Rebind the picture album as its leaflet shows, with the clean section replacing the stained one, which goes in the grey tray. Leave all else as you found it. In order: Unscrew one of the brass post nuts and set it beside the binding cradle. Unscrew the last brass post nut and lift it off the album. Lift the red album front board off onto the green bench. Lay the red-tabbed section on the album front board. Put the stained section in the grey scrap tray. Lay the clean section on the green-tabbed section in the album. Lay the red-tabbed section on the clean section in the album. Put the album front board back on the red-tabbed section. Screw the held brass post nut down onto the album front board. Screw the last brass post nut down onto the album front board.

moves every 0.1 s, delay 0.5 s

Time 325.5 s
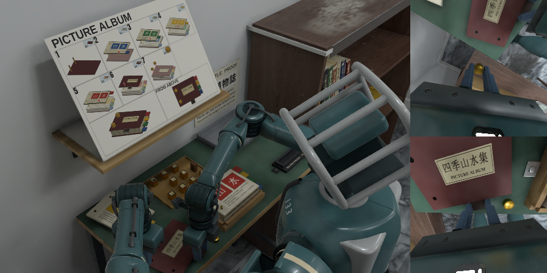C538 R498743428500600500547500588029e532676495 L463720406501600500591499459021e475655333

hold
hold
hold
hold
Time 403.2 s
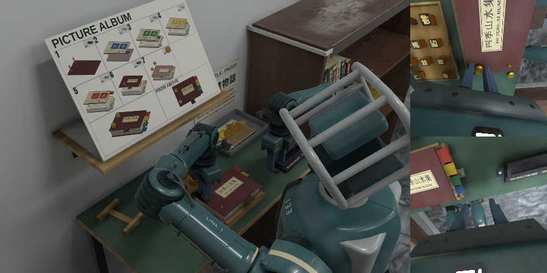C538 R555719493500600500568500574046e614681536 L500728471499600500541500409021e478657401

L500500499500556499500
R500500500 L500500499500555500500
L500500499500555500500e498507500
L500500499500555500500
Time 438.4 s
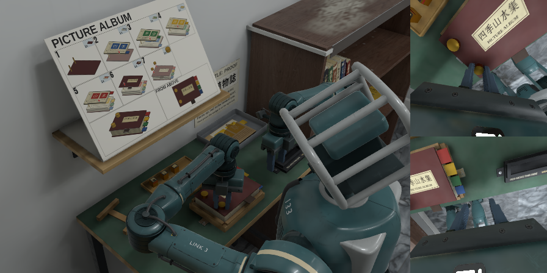C538 R555719493500600500568500574046e614681536 L513728459499600500599501490024e470680398

L500500500500444501500
L501500500500445500500
L500499500500445500500e501491499
L500499500500445500500
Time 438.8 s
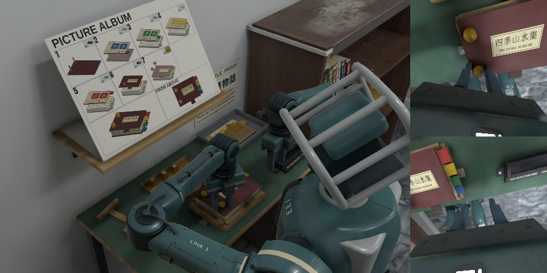C538 R555719493500600500568500574046e614681536 L513728459500600500588500548032e470679398

L500500500500445500500
L500500500500444500500
L500500500500444500500e501492499
L500500500500445500500
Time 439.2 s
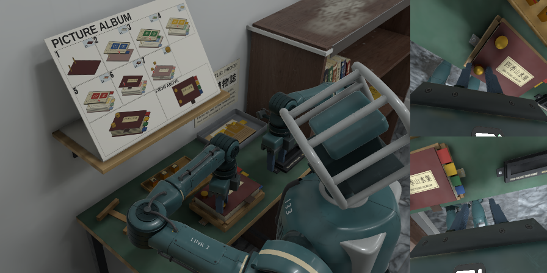C538 R555719493500600500568500574046e614681536 L513728459500600500524500597032e470676398

L500500500500445501500
L500500500500445500500e502491499
L500500500500444500500
L499499500500444500500
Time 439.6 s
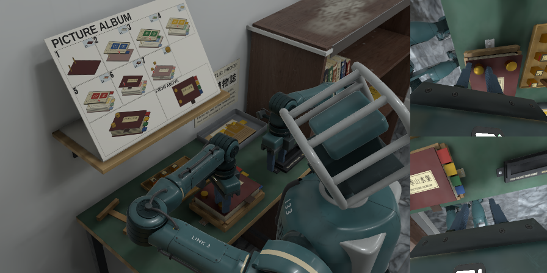C538 R555719493500600500568500574046e614681536 L513728459500600500445500583032e470673398

L500500500500445500500
L500500500500445500500e503488499
L500500500500444500500
L500500500500444500500
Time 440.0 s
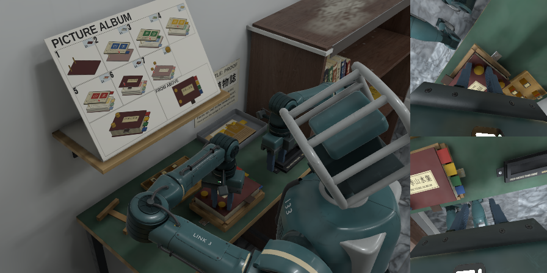C538 R555719493500600500568500574046e614681536 L513728460500600500401500516032e471670397

L500500500500445500500
L500499500500445500500e504487499
L500500500500445500500
L500500500500445501500
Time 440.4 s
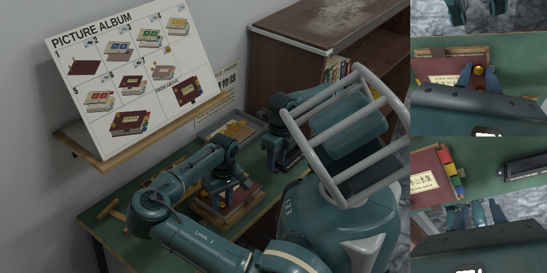C538 R555719493500600500568500574046e614681536 L513728460501600500422501438032e472666397

L500500500500449500500
L500500500500467500500
L500500500500488500500
hold
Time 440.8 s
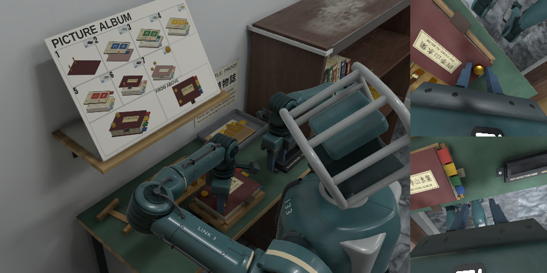C538 R555719493500600500568500574046e614681536 L513728460501600501493501400032e473661396

hold
L500500500500505500468
L500500500500513500500e500500500
L500500500500530500500
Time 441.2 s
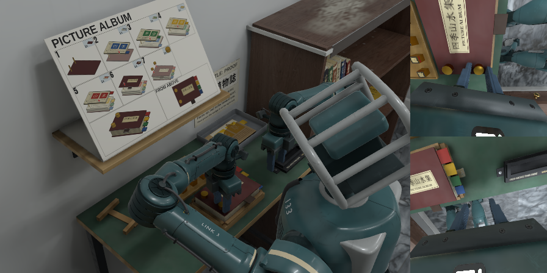C538 R555719493500600500568500574046e614681536 L513728460500600501558500418032e475657396

L500500500500546500500
L500500500500553500500
L500500500500556500500e496510500
L500500500500556499500
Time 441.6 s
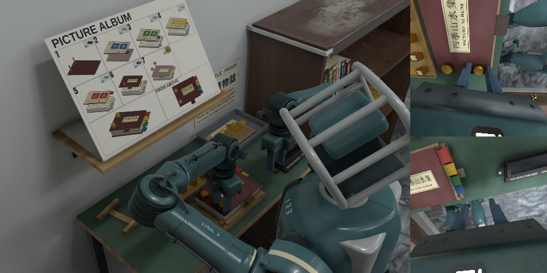C538 R555719493500600500568500574046e614681536 L513728460500600501557501418028e475657396

L500500500500555499500
L500500500500555500500e498509501
L500500500500555500500
L500500500500556500500
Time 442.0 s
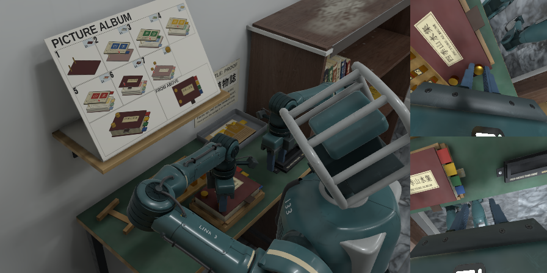C538 R555719493500600500568500574046e614681536 L513728460500600501501501400021e473661397

L500500500500556500500
L500500500500556499500e499506501
L500500500500554499500
L500500500500555500500
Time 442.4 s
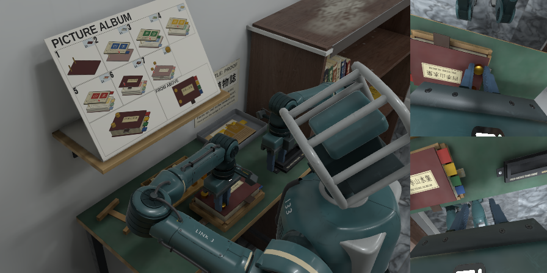C538 R555719493500600500568500574046e614681536 L513728459500600500427500432021e472666397

L501500500500555500500
L501500500499555500500
L501500500499556500500e500505502
L500500500500556499500
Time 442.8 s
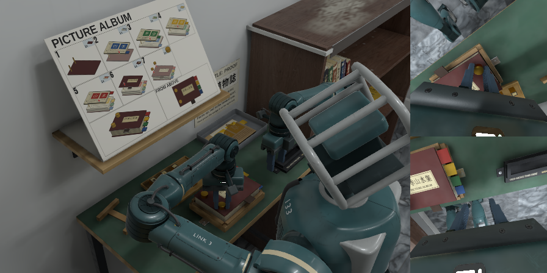C538 R555719493500600500568500574046e614681536 L513728459500600500400500508021e471669397

L500500500500556499500
L500500500500555499500e499505500
L500500500500556500500
L500500500500555500500
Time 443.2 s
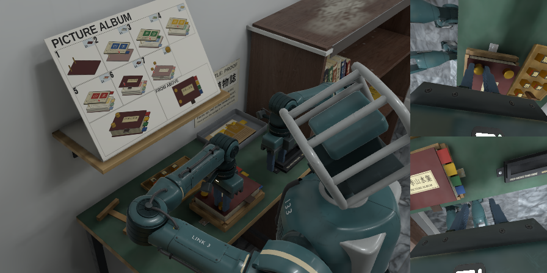C538 R555719493500600500568500574046e614681536 L513728459500600500438500578021e470673398

L500500500500555500500
L500500500500555500500e501503502
L500500500500556500500
L500500500500555500500
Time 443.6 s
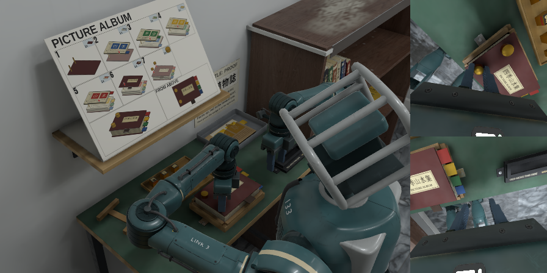C538 R555719493500600500568500574046e614681536 L513728459500600500516500599021e470676398

L500500500499551500500
L500500500499533500500
L500500500500512500500
hold
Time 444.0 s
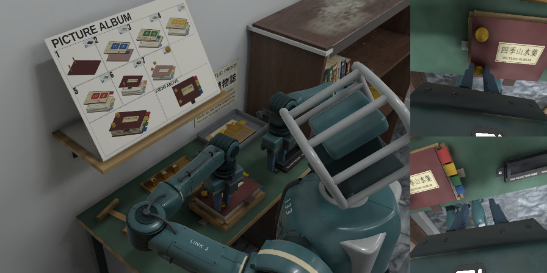C538 R555719493500600500568500574046e614681536 L513728460499600500583500555021e470678398

hold
L500500500500495500511
L500500500500487500500e500495499
L500500500500470500500
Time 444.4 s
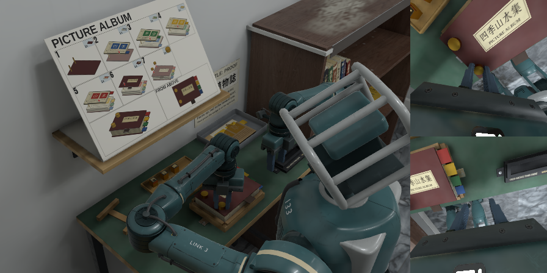C538 R555719493500600500568500574046e614681536 L513728460499600500599501490021e470680399

L500500500500454500500
L500500500500446500500
L500500500500445500500e500494499
L500500500500445501500
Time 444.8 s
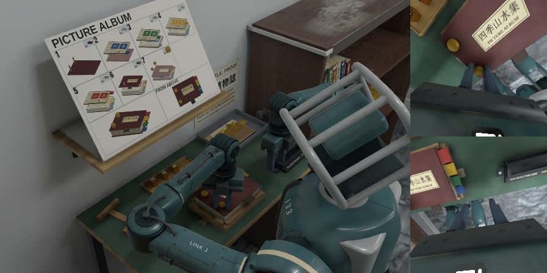C538 R555719493500600500568500574046e614681536 L513728460499600500600501491027e470680399

L500500500500445501500
L500500500500445500500e500493498
L500499500500444500500
L500499500500445500500
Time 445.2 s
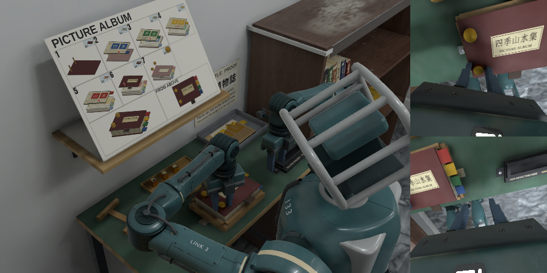C538 R555719493500600500568500574046e614681536 L513728460500600500587500549032e470679398

L500500499500445500500
L500500499500445501500e501492499
L500500500500445501500
L500500501500444500500
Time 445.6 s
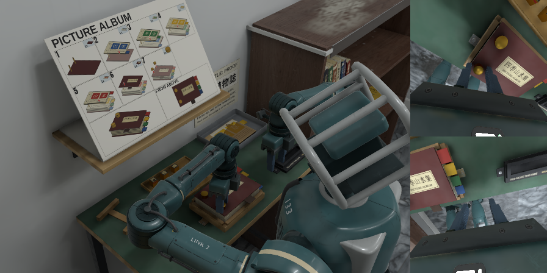C538 R555719493500600500568500574046e614681536 L513728460500600500523500597032e470676398

L500500500500444500500e501492499
L500500500500444500500
L500500500500445500500
L500500500500445500500e502491499
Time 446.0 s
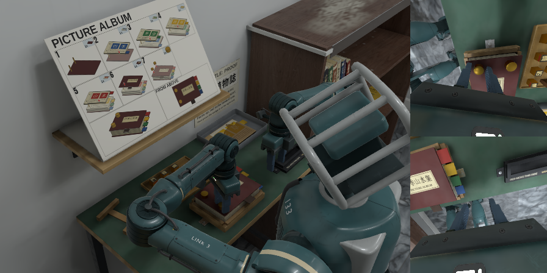C538 R555719493500600500568500574046e614681536 L513728459500600500445500583032e470673398

L500499500500445500500
L500500500500445500500
L500500500500445500500e503489499
L500500500500445500500
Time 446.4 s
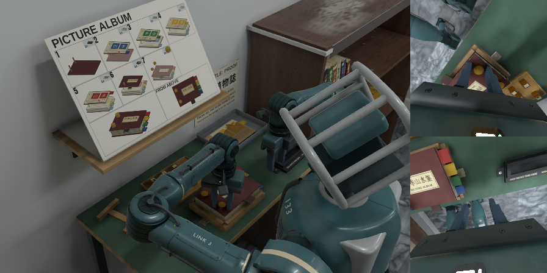C538 R555719493500600500568500574046e614681536 L513728459500600500401500515032e471670397

L500499500500445501500
L500500500500445501500
L500500500500445500500e505487500
L500500500500445500500
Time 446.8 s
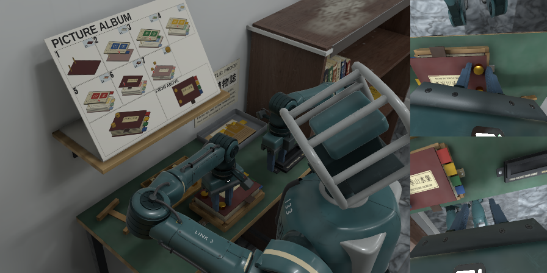C538 R555719493500600500568500574046e614681536 L513728460501600500422501438032e472667397

L500499500500448500500
L500500500500467500500
L500500500500488500500
hold
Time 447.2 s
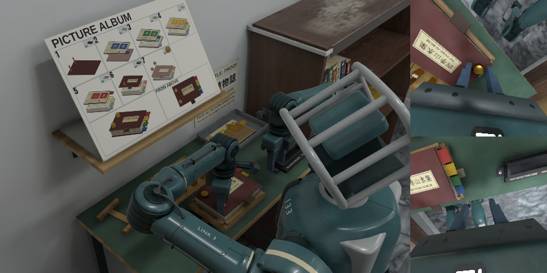C538 R555719493500600500568500574046e614681536 L513728460500600500493500400032e473662397

hold
L500500500500505500468
L500500500500513500500
L500500500500530500500
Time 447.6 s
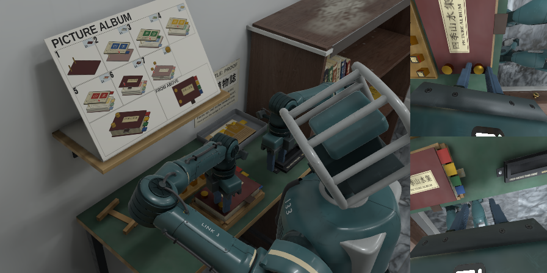C538 R555719493500600500568500574046e614681536 L513728459500600500558500419032e475657396

L500500500500546500500e496508499
L500500500500553500500
L500500500500555499500
L500500500500555499500e496511500
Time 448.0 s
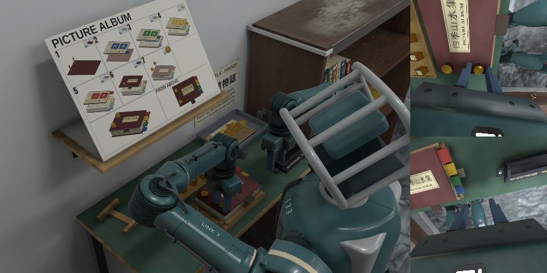C538 R555719493500600500568500574046e614681536 L513728459500600500557500418028e475658397

L500500500500556499500
L500500500500555500500
L500500500500555500500e498509501
L500500500500555499500
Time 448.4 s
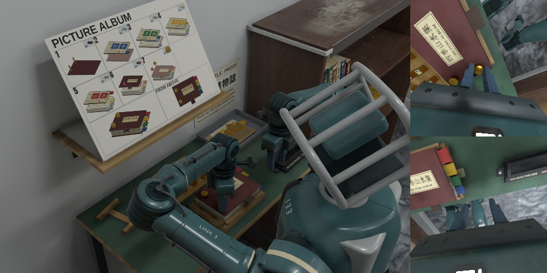C538 R555719493500600500568500574046e614681536 L513728459500600500501500400021e473661397

L500500500500555499500
L500500500500556499500e498507500
L500500500500556499500
L500500500500555499500
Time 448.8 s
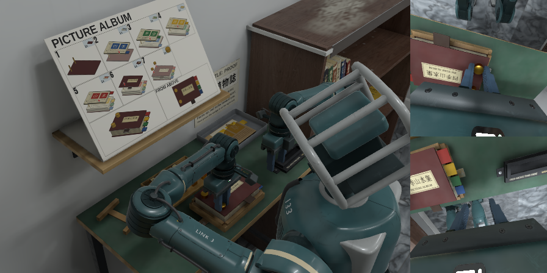C538 R555719493500600500568500574046e614681536 L513728460500600500427500432021e472666397

L500500500500555499500
L500500500500556500500e500506502
L500501500500556500500
L500501500500556500500
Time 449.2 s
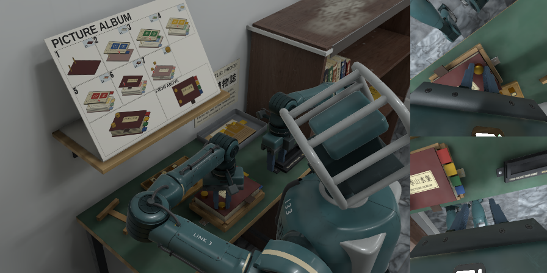C538 R555719493500600500568500574046e614681536 L513728460500600500400500507021e471670397

L500501500500555500500e499505500
L500501500500555500500
L500501500499556499500
L500501500499556499500
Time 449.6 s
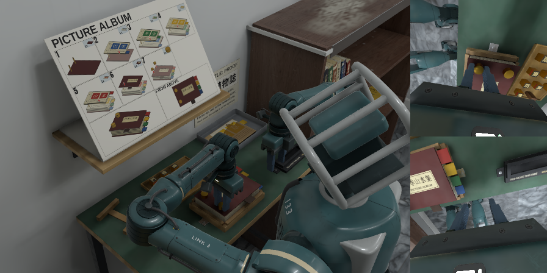C538 R555719493500600500568500574046e614681536 L513728459500600500438500578021e470673398

L500501500500556500500e500504501
L500501500500556500500
L500501500500555500500
L500501500500555500500
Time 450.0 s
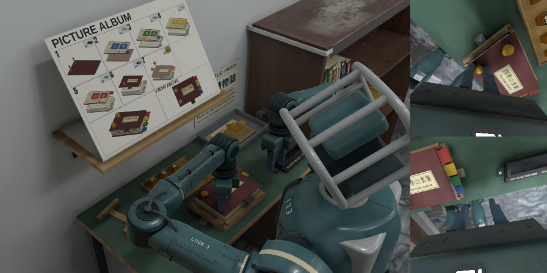C538 R555719493500600500568500574046e614681536 L513728459500600500515500599021e470676398

L500501500500552499500e500502500
L500501500500532499500
L500501500500512500500
hold
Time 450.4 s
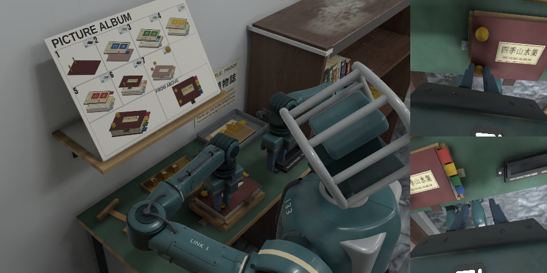C538 R555719493500600500568500574046e614681536 L513728459499600500583501555021e470678398

hold
L500501500500494500511
L500501500500487500500
L500500500500472500500
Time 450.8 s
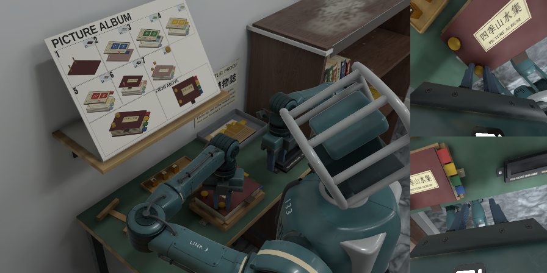C538 R555719493500600500568500574046e614681536 L513728459499600500600501490021e470679398

L500499500500457500500
L500500500500450500500
L500500500500449500500e501493500
L500500500500448501500
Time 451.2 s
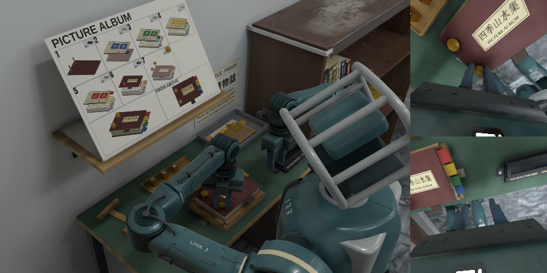C538 R555719493500600500568500574046e614681536 L513728459499600500600501491025e470680398

L500499500500448501500
L500500500500448500500
L500500500500449500500e500495499
L500500500500448500500
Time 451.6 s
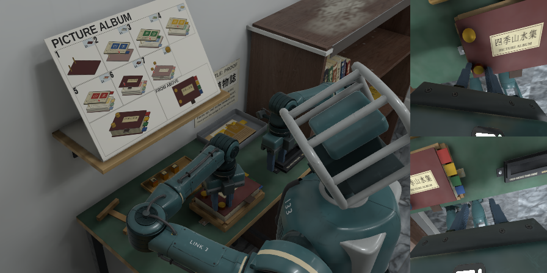C538 R555719493500600500568500574046e614681536 L513728459500600500589500545032e470679398

L500500500500449500500
L500500500500449500500e501493499
L500500500500448501500
L500500500500449501500
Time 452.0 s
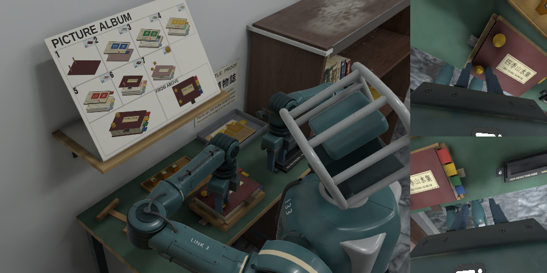C538 R555719493500600500568500574046e614681536 L513728459500600500533500595032e470677398

L500500500500449500500
L500500500500448500500e501492499
L500500500500449500500
L501500500500449500500
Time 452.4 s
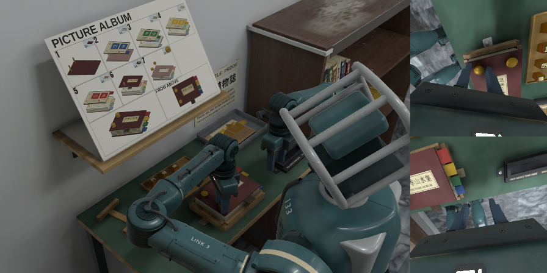C538 R555719493500600500568500574046e614681536 L513728459500600500458501591032e470674398

L500500500500449500500e502491499
L500500500500448500500
L500500500500448500500
L500500500500448500500
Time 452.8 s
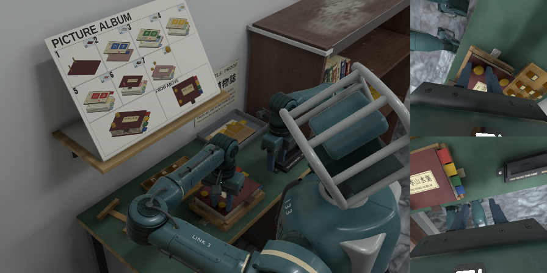C538 R555719493500600500568500574046e614681536 L513728459500600500406500535032e471672397

L500500500500449500500e503488499
L500500500500448501500
L500500500500449501500
L500500500500449500500
